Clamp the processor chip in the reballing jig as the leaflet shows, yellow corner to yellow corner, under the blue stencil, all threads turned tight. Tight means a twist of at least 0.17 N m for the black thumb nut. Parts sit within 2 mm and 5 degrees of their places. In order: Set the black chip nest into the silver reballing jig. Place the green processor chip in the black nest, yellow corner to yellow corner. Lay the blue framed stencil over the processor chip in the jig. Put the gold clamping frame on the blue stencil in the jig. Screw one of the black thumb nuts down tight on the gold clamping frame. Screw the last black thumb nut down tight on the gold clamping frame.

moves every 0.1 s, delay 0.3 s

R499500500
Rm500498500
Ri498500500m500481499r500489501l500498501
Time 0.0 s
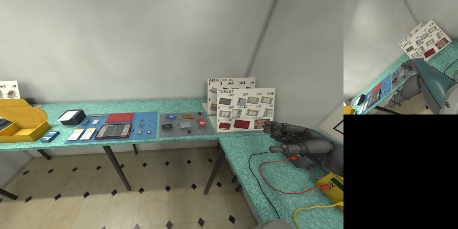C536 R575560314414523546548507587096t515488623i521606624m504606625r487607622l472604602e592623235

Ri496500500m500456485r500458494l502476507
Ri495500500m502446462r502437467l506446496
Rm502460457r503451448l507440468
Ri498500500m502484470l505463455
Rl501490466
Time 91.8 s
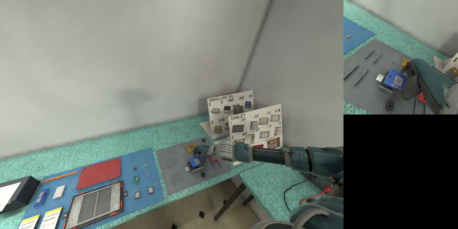C536 R540647349480598492468501595030t515515625i515576625m506545563r490542556l478541551e616561287

R499503498
R499503498
R499503499
R499503499
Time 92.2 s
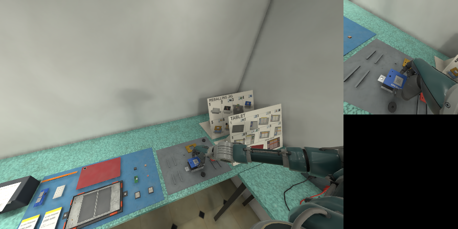C536 R538648349480598492468501595030t515515625i515576625m506545563r490542556l478541551e616562288

hold
hold
R499500499
hold
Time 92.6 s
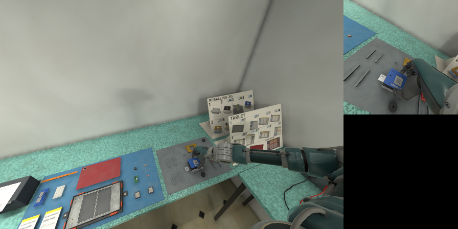C536 R538649349480598492468501595030t515515625i515576625m506545563r490542556l478541551e616563288

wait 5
R499501500
R499501499
hold
hold
R498498498501500494500
R498495498503500489500
R497493499503500491500
R499495499
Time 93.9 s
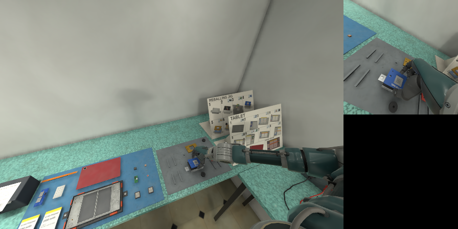C536 R538649349481598493468501595030t515515625i515576625m506545563r490542556l478541551e616563288

R500496499
R501496499
R504497501
R507497502
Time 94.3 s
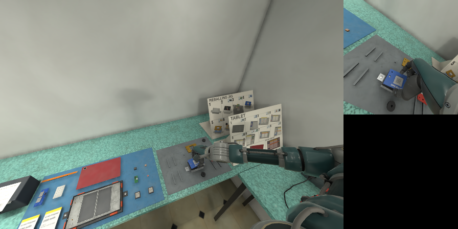C536 R538648349491599495468502595030t515515625i515576625m506545563r490542556l478541551e615564290

R510497503500499500500
R509498502
R505499501
hold
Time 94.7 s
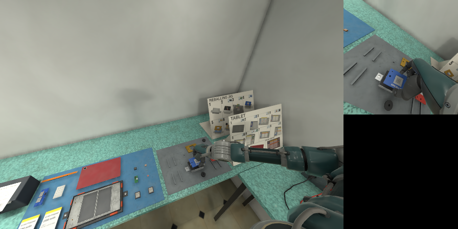C536 R540646349490599495468502595030t515515625i515576625m506545563r490542556l478541551e616563289

R499499499
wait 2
R498500498
R496500497500500502500
R495501497499500504500
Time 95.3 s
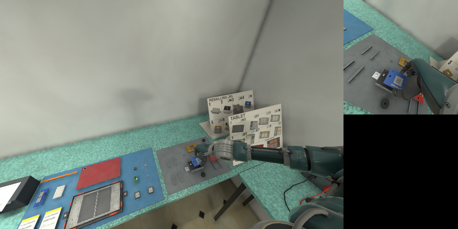C536 R542646350490599495467502595030t515515625i515576625m506545563r490542556l478541551e616562287

R495501497499501504500
R495501497499501504500
R494501497499500504500
R495501497499500503500
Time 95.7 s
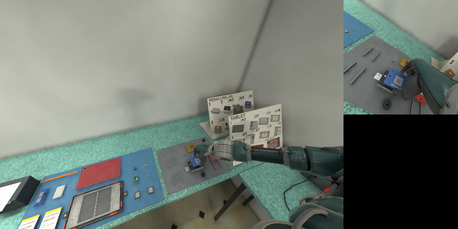C536 R541646350487599494468501595030t515515625i515576625m506545563r490542556l478541551e616562287

R495501497499500503500
R497502498t501528493i503475494r500501500
R499503498
R499503498
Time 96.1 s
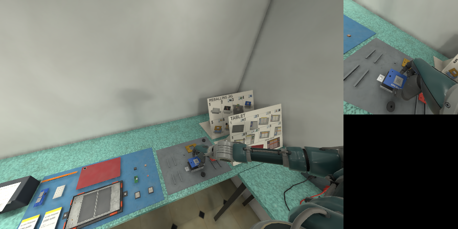C536 R539647349482598493468501595030t515515625i515576625m506545563r490542556l478541551e616562288

R499503498
R499503499
R499499499
hold
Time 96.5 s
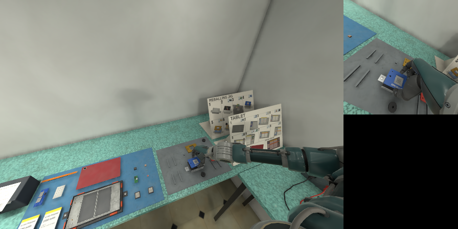C536 R538648349480598492468501595030t514516624i515576625m506545563r490543556l478541551e616563288

hold
hold
hold
hold
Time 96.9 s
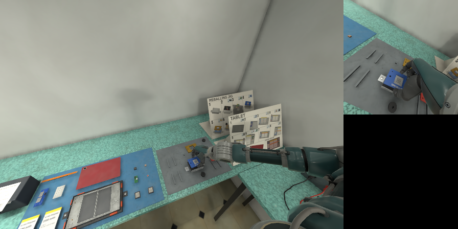C536 R538648349480598492468501595030t514516624i515576625m506545563r490543556l478541551e616563288

R500500498
R500500499
R500500499
R500500500
R501501500
R500501499
hold
R499501498
hold
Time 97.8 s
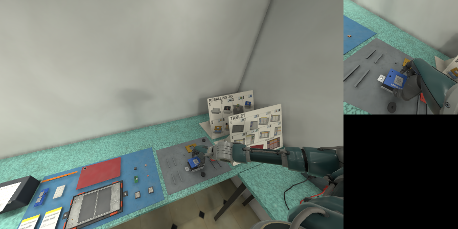C536 R538648349480598492468501595030t514516624i515576625m506545563r490543556l478541551e616563288

hold
R500500498501500500500
R500498498501500501500
R499497498t504527494
R500496499
R503496500
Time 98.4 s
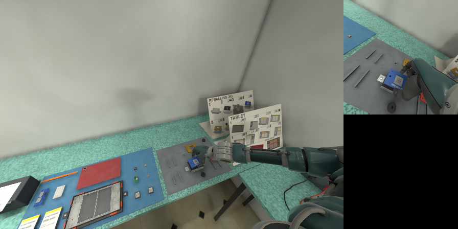C536 R538648349480598493468500595030t514516624i515576625m506545563r490543556l478541551e616563288

R507496500500501500500
R509497500500502500500
R509498501
R506499500
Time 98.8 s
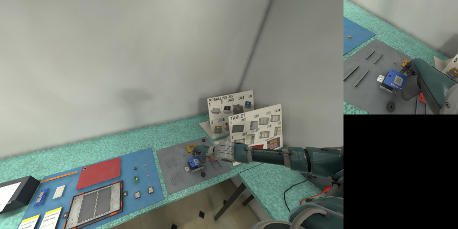C536 R540647349480598493468500595030t516516624i515576625m506545563r490543556l478541551e616562287

hold
Rt501528493
R499499499
hold
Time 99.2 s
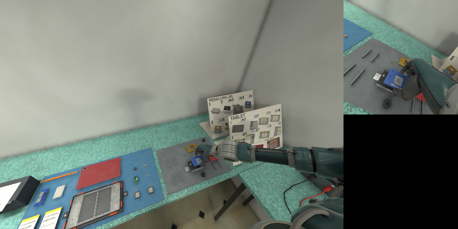C536 R543646350479598493470500595030t516516624i515576625m506545563r490543556l478541551e617560285

hold
hold
R498500498
R496500497
R494501497
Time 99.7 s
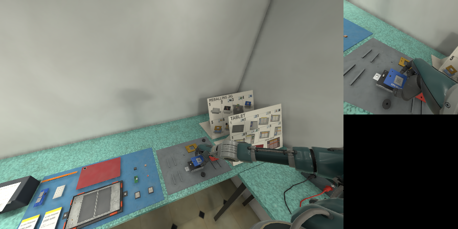C536 R543646350479598493469500595030t515516624i515577625m506545563r490543556l478541551e617560285

R493501497501500499500
R493500497
R494500496501499500500
R494500497
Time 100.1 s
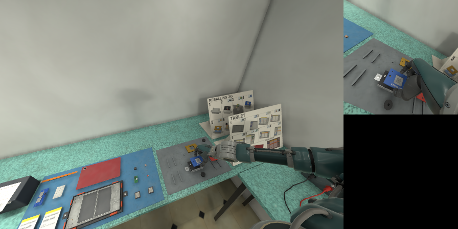C536 R541647350479598493470500595030t515516624i515577625m506545563r490543556l478541551e617560286

R494501497
R496501498
R498502498
R499503498
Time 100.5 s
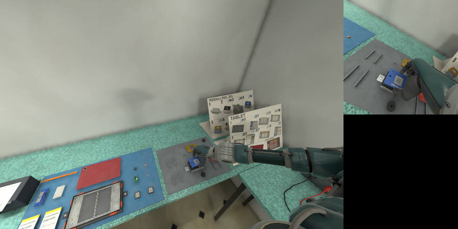C536 R539647349480598494469499595030t515516624i515577625m506545563r490543556l478541551e616562287

R499503498
R500503499
R500503499
R499502499
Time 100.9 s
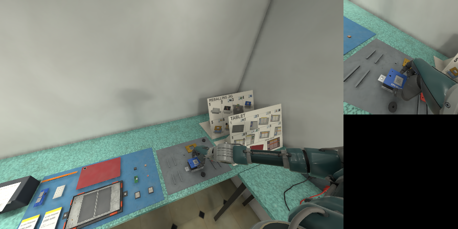C536 R538648349480598494469499595030t515516624i515577625m506545563r490543556l478541551e616562288

hold
R499500499
hold
hold
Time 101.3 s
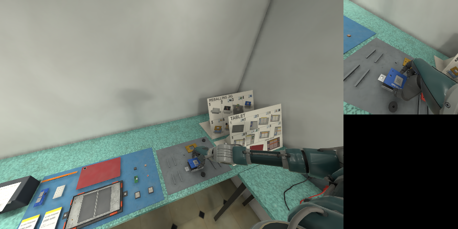C536 R538649349480598494469499595030t515516624i515576625m506545563r490543556l478541551e616563288

hold
R499500498
R499500499
R499501500
hold
R499500499
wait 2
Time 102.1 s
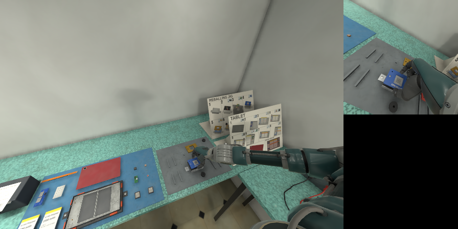C536 R538650349480598494469499595030t515516624i515576625m506545563r490543556l478541551e616563288

hold
R499500498
R499501498
R500503498
R500503499
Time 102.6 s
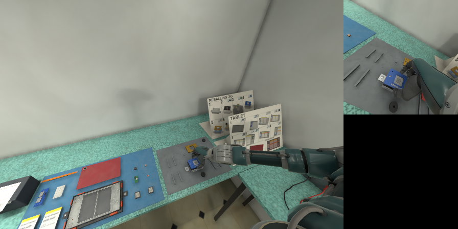C536 R538650349480598494469499595030t515516624i515576625m506545563r490543556l478541551e616563288

R499499499
hold
R500500499
hold
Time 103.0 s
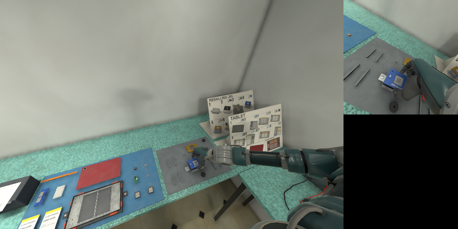C536 R538650349480598494469499595030t515516624i515576625m506545563r490543556l478541551e616563288

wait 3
R500499499
R500498499499500500500
R499496499
R499495498
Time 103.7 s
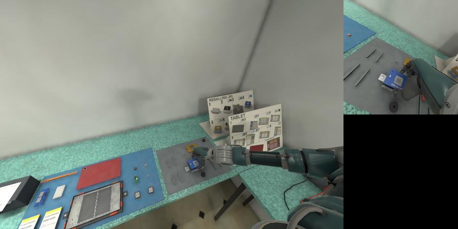C536 R538650349480598494469499595030t515516624i515576625m506545563r490543556l478541551e616563288

R499494498
R499494499
R499494499t503527494
R500495499
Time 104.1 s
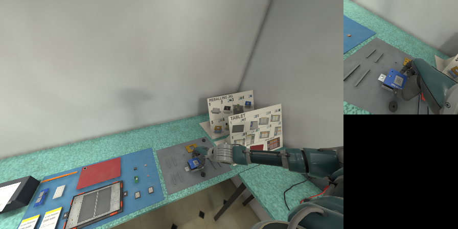C536 R538649348480598493469500595030t515516624i515577625m506545563r490543556l478541551e616563288

R504496501
R508497502
R510498503
R509498502
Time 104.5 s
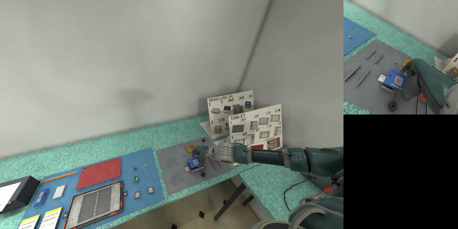C536 R538647348480598493469500595030t515516624i515576625m506545563r490543556l478541551e616562287

R505499501
hold
hold
hold
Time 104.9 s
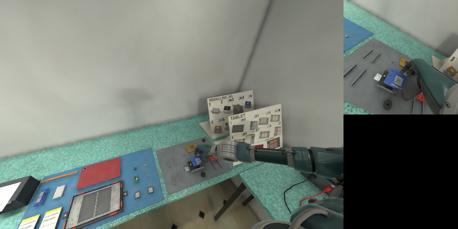C536 R542646350480598493469500595030t516516624i515576625m506545563r490543556l478541551e617560286

hold
R498499498
R496500497501499500500
R494500497
R494501496
R494501497
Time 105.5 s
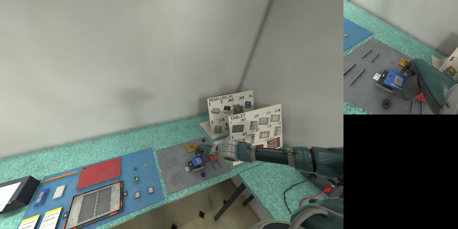C536 R543646350480598493469500595030t516516624i515576625m506545563r490543556l478541551e617560285

R494501496
R494501496
R494501497
R495501498
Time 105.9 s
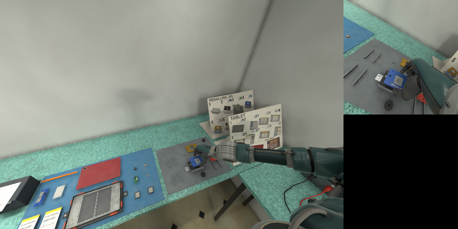C536 R541647349480598494468499595030t516516624i515576625m506545563r490543556l478541551e617561286

R497502498
R499503498
R500503498
R500503499
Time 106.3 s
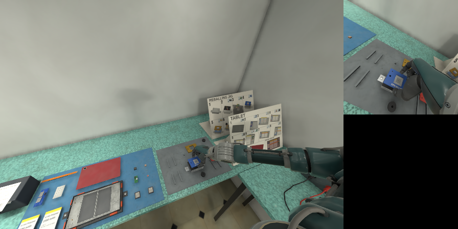C536 R538647349480598494468499595030t516516624i515576625m506545563r490543556l478541551e616562287

R500503499
R499502499
hold
R499500499501500499500
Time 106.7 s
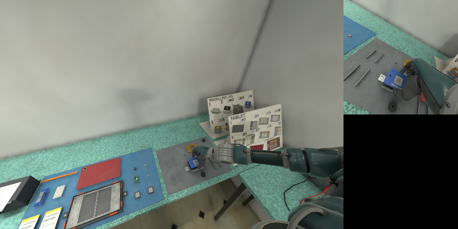C536 R538649349480598494468499595030t516516624i515576625m506545563r490543556l478541551e616563288

hold
R499499499500500500500
hold
hold
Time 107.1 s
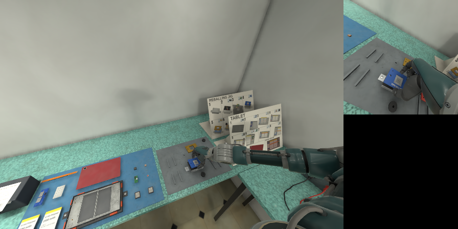C536 R538649349480598494468499595030t516516624i515576625m506545563r490543556l478541551e616563288

hold
hold
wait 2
R499500498
hold
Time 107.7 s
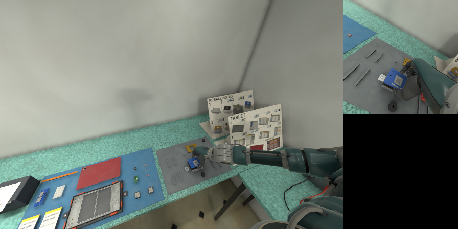C536 R538649349480598494468499595030t516516624i515576625m506545563r490543556l478541551e616563288

Rt501527494
R499500500
hold
R499500499
hold
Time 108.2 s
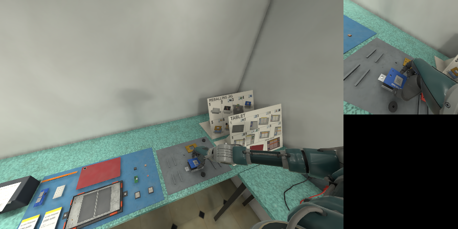C536 R538649349480598494468499595030t516516624i515576625m506545563r490543556l478541551e616563288

hold
R499499498501500496500
R498497498502500492500
R498495498503499491500
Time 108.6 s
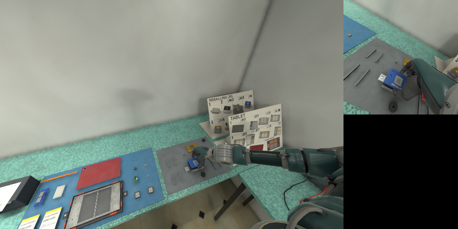C536 R538650349480598494468499595030t515516624i515576625m506545563r490543556l478541551e616563288

R498495498503499492500
R499496499502500495500
R499496499
R499496499
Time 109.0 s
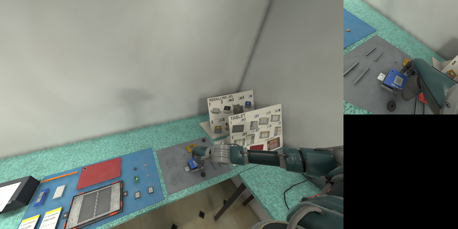C536 R538648348490599497467500594030t515516624i515576625m506545563r490543556l478541551e615564289

R500496499
R504497500
R508497502
R511498504501500499500
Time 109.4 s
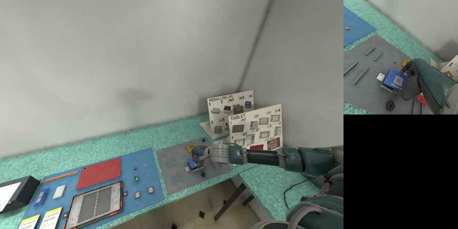C536 R538647348493600498468500595030t515516624i515576625m506545563r490543556l478541551e615564290

R510498504
R505499501t501518495i502483495
R501499499t501509498i501491498
Rt498489505i497511505m500499512r500498510l501498508
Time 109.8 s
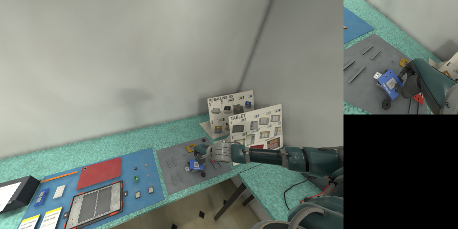C536 R542646350494600498467499594000t516536620i517556621m506545563r490543556l478541551e616563288

Rt499491505i498509505
Rt499493503i498507503m500500508
Rt501510497i502490497m500501500r499500500l500500501
Rt500501500i500499500m500500501r500500501l500500501
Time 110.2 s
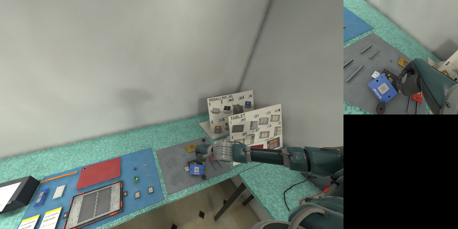C536 R542646350494600498467499595000t516537622i517557623m506543569r490541562l479540556e616562288

Ri499503501
R499498498500498499500t499489502i498512502r500500501
R498495495501494498500t500486501i499514501
R496493492502487497500t500483500i500517500
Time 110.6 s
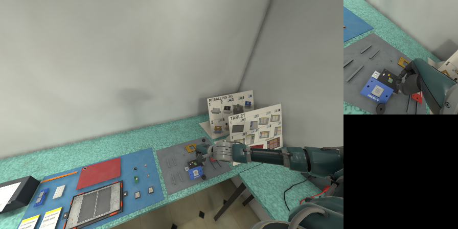C536 R542646350494600498467499595000t516537623i517556624m506544574r490540566l479539559e616562288

R495494489504478494500t500482500i500517500
R494496487505471492500t500482500i500517500
R494498487506469493500t500482500i500517500
R494499487507469494500t500483500i500517500
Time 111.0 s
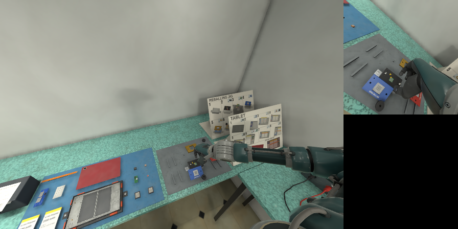C536 R542644348498600500455499589024t515520624i515574625m506544575r490540566l479539560e616561287

R495500487508469494500t500487500i500512500
R495501487509469495500t500493500
R495502487510469496500
R496502487510469497500
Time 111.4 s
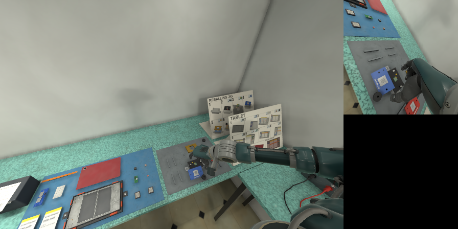C536 R540644344507599510420499560059t515497625i515598626m506544575r490540566l479539560e617559285

R497503487509470498500
R497504489509471500500
R497505490509472501500
R497506490509473501500
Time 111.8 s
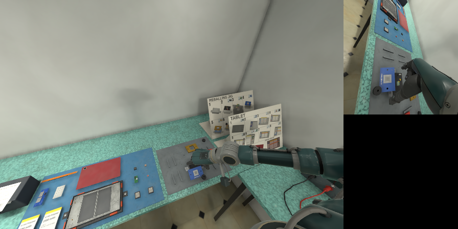C536 R538644339505596527402499519064t515493624i515599626m506544575r490540566l479539560e618558284

R497507492507478501500
R498507494505484501500
R498504497503490501500
hold
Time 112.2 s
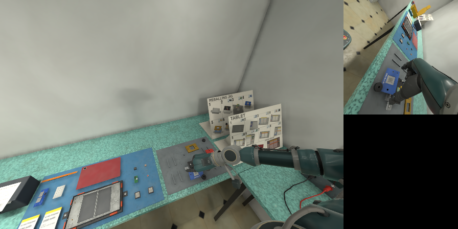C536 R537647336492592538402499480064t515493624i515599626m506544575r490540566l479539560e618558284

hold
R500509500
R501517501
R500516500
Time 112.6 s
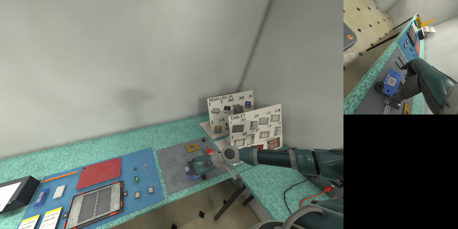C536 R537649336486591540405499469064t515493624i515599626m506544575r490540566l479539560e617559285

R500509499
R499504498
R499502499501501499500
R499501499
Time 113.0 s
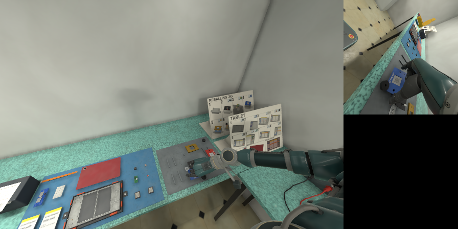C536 R537654336486591539405499468064t515493624i515599626m506544575r490540566l479539560e617562286

R499500499500500500500
hold
hold
hold
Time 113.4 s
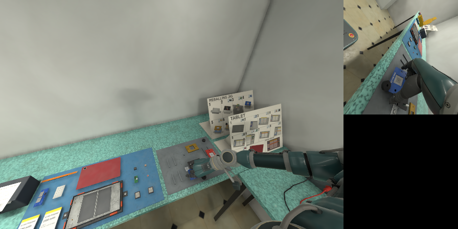C536 R537655336487591540405500469064t515493624i515599626m506544575r490540566l479539560e616562287

Rt500505500i500497500
Rt500510500i500492500
Rt500511500i500493499
Rt500510499i500495498
Rt500503501i500501501m500500499
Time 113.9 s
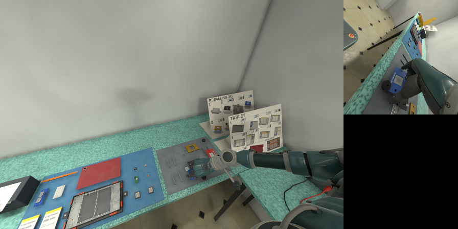C536 R537655336487591540405500469061t515494625i515598626m506544575r490540566l479539560e616562287

Rt500511501i500489503m500500497r500500497l500500498
Rt501520501i501476502
Rt501523499i501474500m500500497r500500497l501500497
Rt501524499i501475500m500500497r500500497
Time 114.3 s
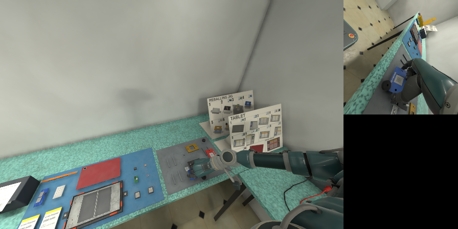C536 R537655336487591540405500469052t515503624i515595626m506544575r490540566l479539560e616562287

Rt501525499m500500497r500500497l501501497
Ri501477500m500500497r500500497
Rm500500497r500500497l500500498
Rm500500497l500500498
